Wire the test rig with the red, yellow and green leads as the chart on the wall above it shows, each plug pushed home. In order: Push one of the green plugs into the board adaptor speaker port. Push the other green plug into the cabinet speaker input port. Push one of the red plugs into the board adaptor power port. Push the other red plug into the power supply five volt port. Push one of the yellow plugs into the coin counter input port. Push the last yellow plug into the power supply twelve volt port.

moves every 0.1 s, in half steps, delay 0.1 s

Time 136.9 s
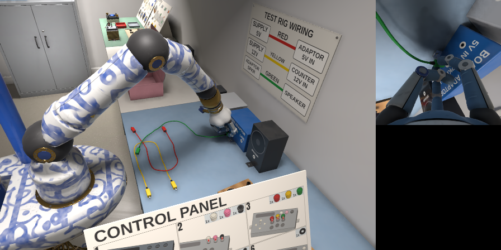C537 R546656446545588515584452527015t500524614i511500642m489500642e477552387

R509500504
R512500503
R512500503
R512502503
R511502502
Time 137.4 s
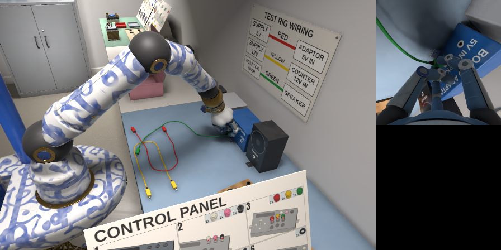C537 R548656447545588515584452527015t500524614i511498642m489499642e478553387

R512502503
R514502505
R515502506
R515504506
R502502501500500500500
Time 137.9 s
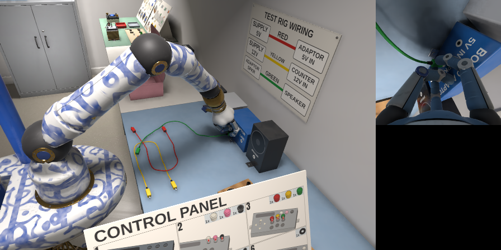C537 R549656447545588515584453527016t500524614i511495640m488496640e479554387

hold
hold
R504502501
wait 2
Ri478503489m522502489
Ri511507499m489507499
Rt500500501i510506499
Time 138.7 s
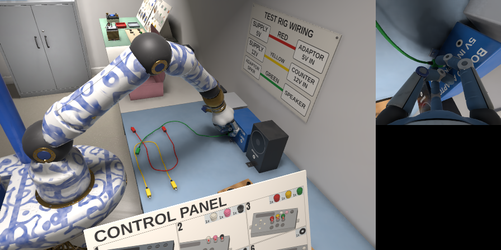C537 R548656447545588515584452527016t500524614i511496640m488497640e478554387

Ri510506498m490506498
Ri511508502m490507502
Rt500500497i504505503m496504503
Rt500498496i501502504m500502504
Ri498499502
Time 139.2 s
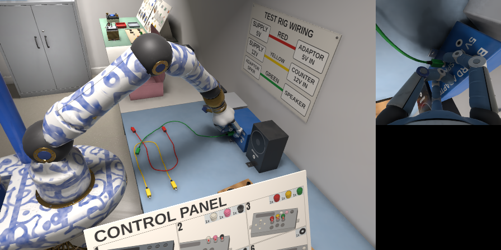C537 R549656447545588515584452527034t500524613i524505641m475506641e479554387

Rt500500498i496499503m502499501
Rt500501500i496501502m503501501
Rt500501502i497503503m503503503
Ri497504502m503503503
Rt500501503i497507502m503502502
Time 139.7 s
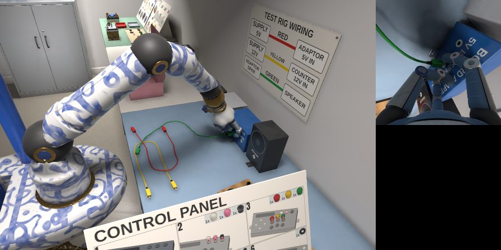C537 R549656447545588515584453527029t500523612i521506645m479508645e479554387

R500500500i495509502m504503502
R491504496i495510501m505504501
R481508492i496510500
R473510489500500500500i499505498m500499499
R471510490i502497499m498498499
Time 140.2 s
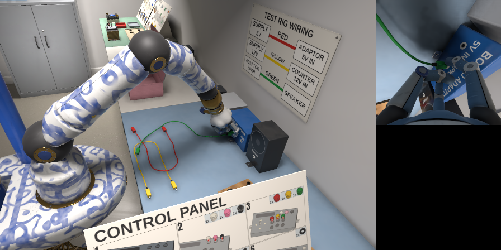C537 R546657446545588515584452527029t500524614i515517647m484512647e477552387

R480508494i504492499
Ri503494500
hold
Ri500500501m499500501
R494502498
R486504495
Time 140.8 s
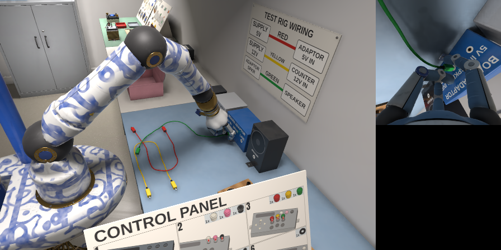C537 R543658445545588515584452527028t500524614i519510646m482510646e475550388

R486504495499500502500
hold
hold
hold
hold
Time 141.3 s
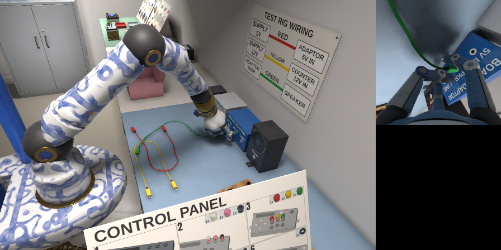C537 R540659444544588515584453527029t500524614i519511647m481510647e475550389

Ri497498500m503499500
Ri486492497m515492497
Ri486492497
hold
hold
hold
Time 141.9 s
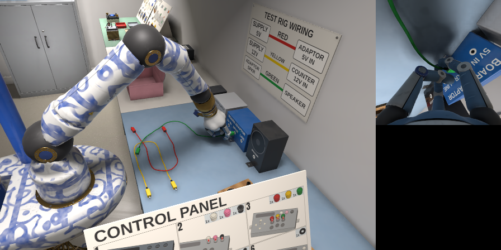C537 R540659444544588515584453527010t500524614i507503645m493503645e475550389

hold
hold
Rt500500499
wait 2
R508496503
R514494505
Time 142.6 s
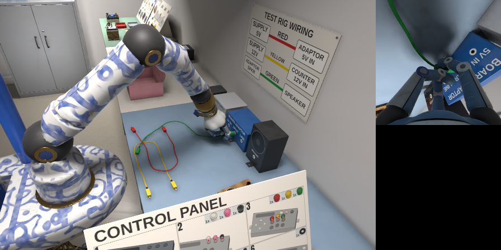C537 R541659444544588515584453528010t500524613i507503645m494503645e475550389

R517498504t500500501
R517498507i497499499
R519498508i496500499m503500499
R523498506i495504501m504504500
R524500507i494510502m506510501
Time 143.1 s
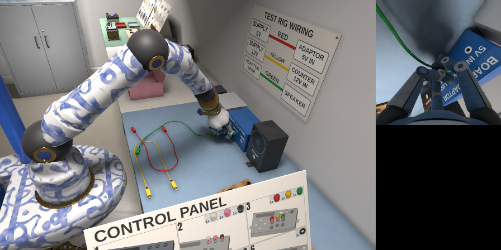C537 R544659446544589515584454528009t500524614i505496643m495496643e477552388

R526498508t500500499i494518503m508518502
R530498509i497521503m506520502
R530500509i500523503m504521503
R532500510
R526500508
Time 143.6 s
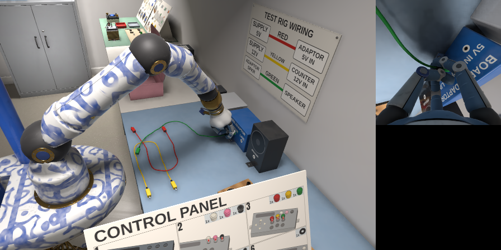C537 R546659446544589514584454528011t500524613i504493642m495493642e479554388

R514500505
R500500500
R489500498
R486500495
R492498497t500500501i498501500m500501499
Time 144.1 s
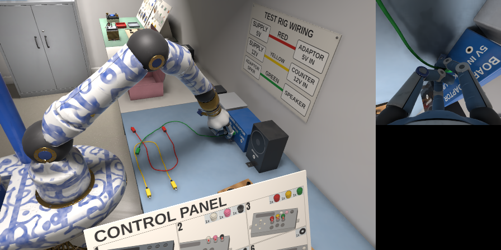C537 R543659445544589515584454528008t500524613i505504645m496504645e477552388

R500496500t500500499i497495498m500495497
Ri497490497m500490495
Ri496490495m502491494
Ri495492495
Rt500500501i496499498m502501501
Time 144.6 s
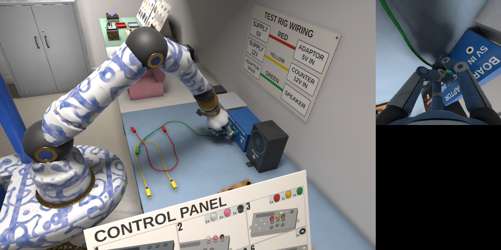C537 R543659445544588515584453527008t500524612i505497643m495496641e476551389

Ri498504501m502505503
R498500499t500500502i499505501m502506503
Ri498504500
Ri498502499
Rm503501499
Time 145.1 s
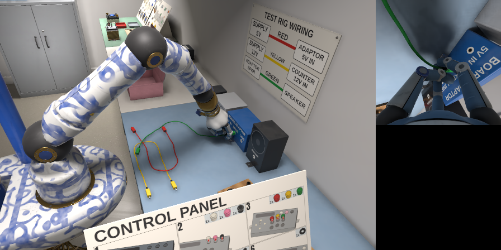C537 R543659445544588515584453527009t500524615i506502646m493501645e476551389

Rt500500499
Rt500500498i512509501m487509501
hold
Ri511507501m488508502
Rt500500501
hold
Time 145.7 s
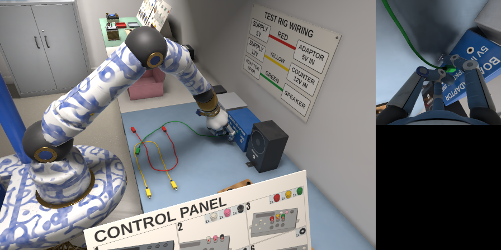C537 R543659445544588515584453527028t500524613i518510646m481510646e476551389

Ri501501500
Rt500500501
hold
hold
hold
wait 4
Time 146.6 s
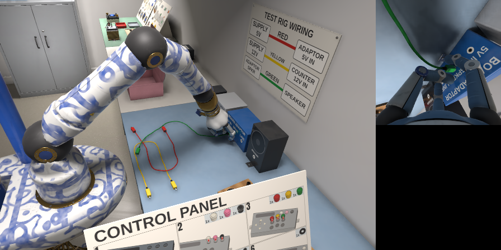C537 R543659445544588515584453527030t500524615i520511646m480511647e476551389

hold
R492480497
R482460495
R471442490
R462434484500504500500e461454469
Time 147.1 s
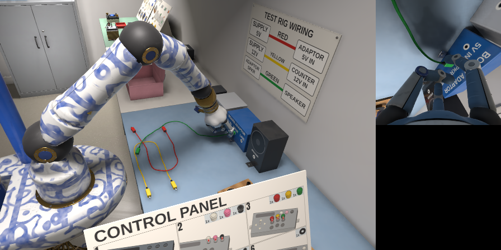C537 R540653444545588515584453528031t500524615i520511646m480511647e473548387

R457438474501516503500
R455448462499530504500
R454462457499540504500
R455472452501548506500
R455478448500552507500
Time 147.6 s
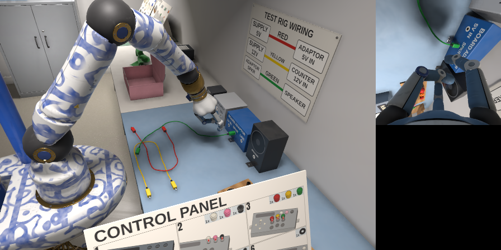C537 R528639435545589505589455505031t500524615i520511646m480512647e460535382

R457480446500552507500
R455478448500554507500
R454476447500554507500
R455478448498552506500
R459480450498550506500
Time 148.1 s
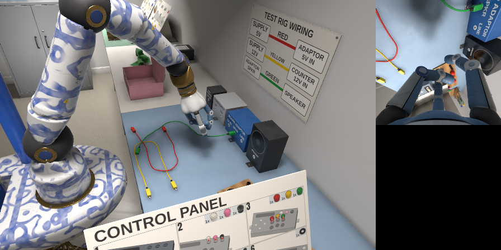C537 R515633420537592485583460461030t500524615i520512646m480512647e449529381

R465484459500542507500
R474486468499534504500
R486492481499520502500
hold
hold
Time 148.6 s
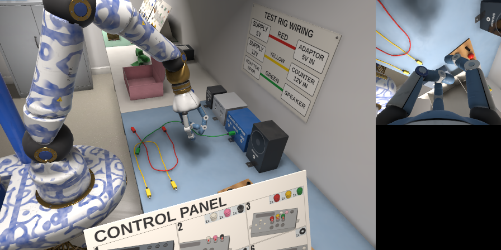C537 R508630411529593476569462438031t500524615i520512646m480512647e443526379

hold
hold
B500505500
B500514500
B500524500
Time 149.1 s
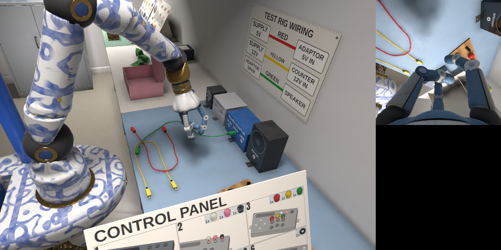C537 R508630412528593475569462438031t500524615i520512646m480512647e443526380

B499531501
B499538501
B499543501
B499545500
B499545500
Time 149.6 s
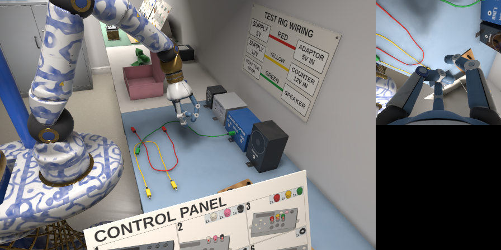C537 R501630431529593475569462439030t500524615i520512646m480512647e437526397

B499544501
B499539501
B500533501
B500525500
B500516500
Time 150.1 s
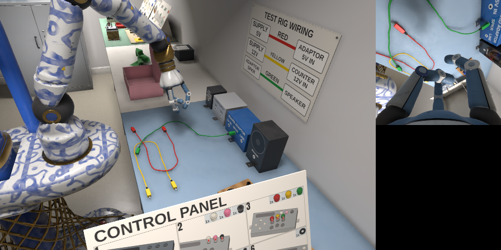C537 R494630452529593475569462439030t500524615i520512646m480512647e429526418

B500508500
hold
hold
hold
hold
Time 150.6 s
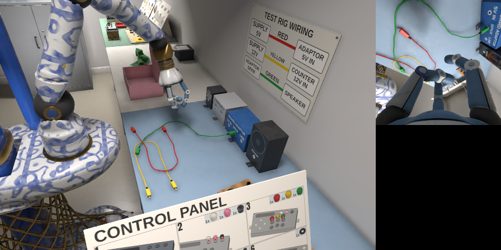C537 R493630454529593475569462439031t500524615i520512646m480512647e428526423

R490504493500510500500
R478508485500522500500
R465514476498534499500
R457518471497544501500
R451520469497550501500
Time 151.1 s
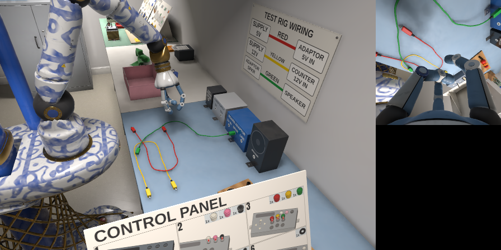C537 R487632450524592470556462426031t500524615i520512646m480512647e427526423

R450520466497552501500
R449520465497554501500
R447522464497554501500
R447522464497554501500
R447522464497552501500
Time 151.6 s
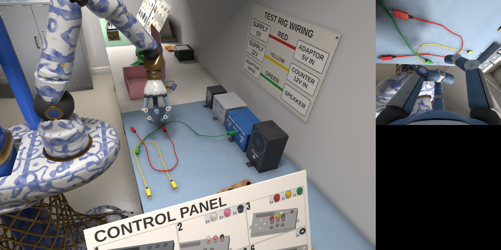C537 R472638441505592461512460409030t500524615i520512646m480512647e426526424

R447528464499542502500
R447534464500532500500
R454536469500518500500
R460532473
R478518485
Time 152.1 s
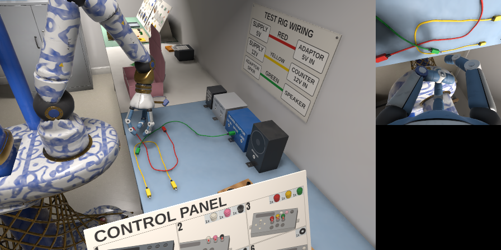C537 R458647431493591460485460410031t500524615i520512646m480512647e425525423

R493506496
hold
hold
hold
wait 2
Ri494496500m507496500
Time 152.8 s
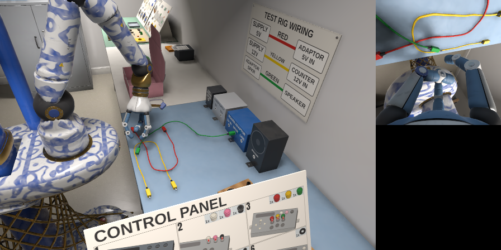C537 R456649430493592460485460410031t500524615i520512646m480512647e425525423

hold
hold
hold
hold
hold
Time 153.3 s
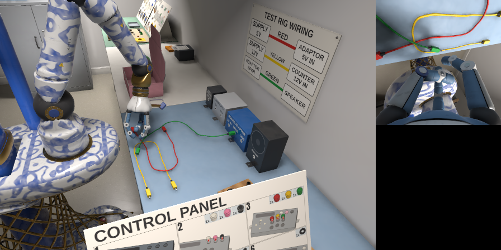C537 R456649430493592460485460410021t500524615i514508646m487508647e425525423

hold
hold
hold
hold
R499516504498496499500
R499532512498490499500
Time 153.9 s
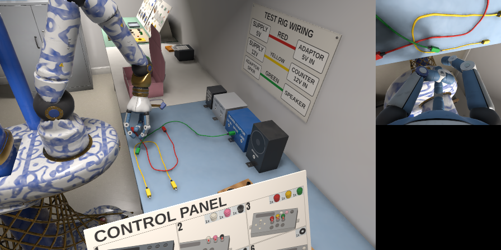C537 R456649430493591460485460410021t500524615i514508646m487508647e425525423

R502544516500488500500
R500552514500488500500e548526525
R502546508
R501534503
R498516499
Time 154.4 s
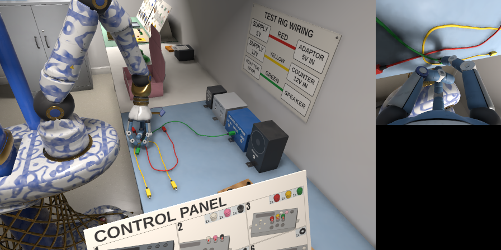C537 R457661433497591459493459409020t500524615i514508646m487508647e436531430

R498504499
R500500500
hold
hold
hold
hold
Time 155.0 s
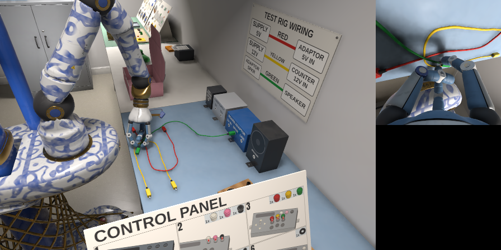C537 R456663433497591459493459409020t500524615i514508646m487508647e438532431

hold
R502508501
R503514502500498500500
R502512504e504506512
Re497502508
Rm499500500
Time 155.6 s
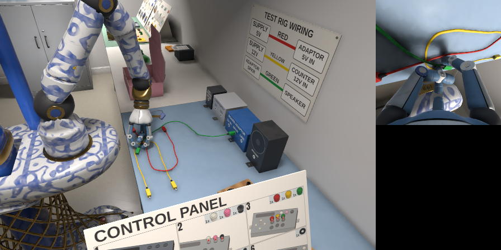C537 R457665434497591459494459409021t500524615i514508646m487508647e439534433

hold
hold
Ri506504500m493503500
Ri510506499m489505499
Ri506504500m493504500
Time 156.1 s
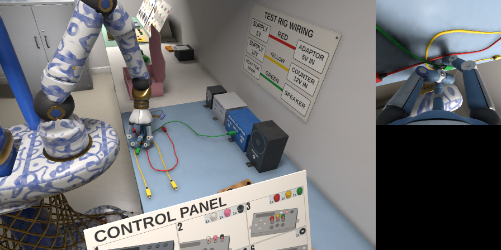C537 R457665434497591459494459409025t500524615i516509646m484509647e439534433

Ri501501500m499501500
Ri498499501m502499501
hold
Rm502499500
R501500498i499499500
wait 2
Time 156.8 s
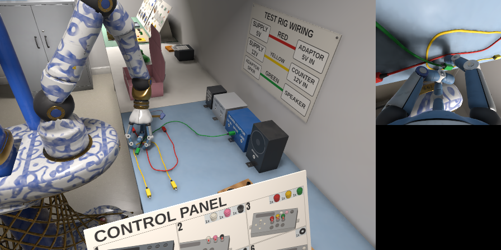C537 R457665434497591459494459409030t500524615i519511647m480511647e438534433

hold
R496500492
R494500484e492494502
R495500482e488494504
R498498484e490494500
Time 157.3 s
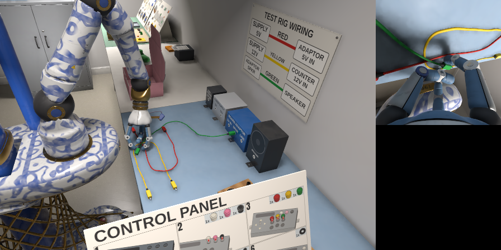C537 R456665431497591459494459409028t500524615i518511647m482510646e438533433

Re494496498
R499498497
hold
hold
hold
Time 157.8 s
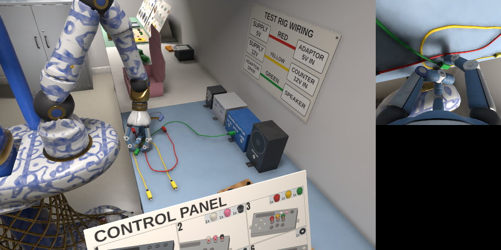C537 R456664430497591459494459409028t500524615i518511647m482510646e436532433

hold
R502502497500510500500
R504502493500520500500
R503500495502514501500
hold
hold
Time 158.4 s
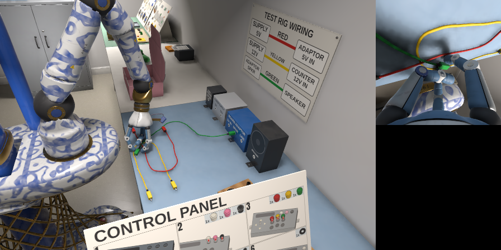C537 R456665429493591460486459410028t500524615i518511647m482510646e437533432

hold
Ri492495500m509495500
Ri479488488m522488487
Ri478487486m522487486
Ri478489485m522488485
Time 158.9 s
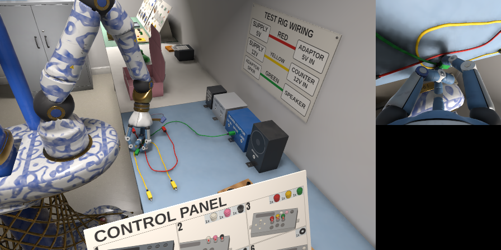C537 R456664429493591460486460410018t500524615i512506645m487507646e437533432

Ri476495484m523493484
Ri473500483m525497484
Ri474501484
hold
Rt500500498
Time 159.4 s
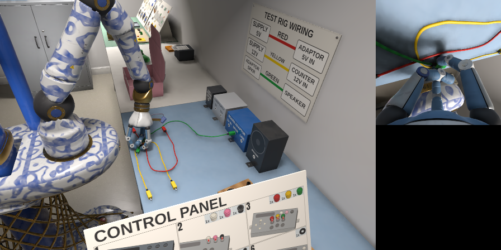C537 R456665429493591460486460410015t500524615i511499642m488500642e437533432

hold
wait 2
R500480500
R501456498
R504434498500498500500
R508420498500492500500
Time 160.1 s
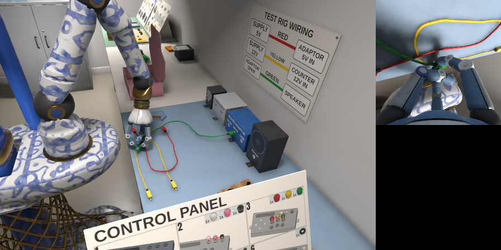C537 R456660429493592460485460410015t500524613i511499642m488500642e434530429

R524416492500480500500
R543422486497468501500
R558430482497456501500
R564438481497448501500
R566438477497446498500
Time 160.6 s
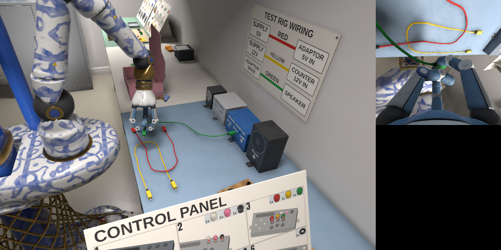C537 R465639426503591460507459409015t500524613i511499642m488500642e418523420

R566440477497448498500
R569446477497446498500
R571458478497446498500
R576474477498446499500
R581490477499448497500
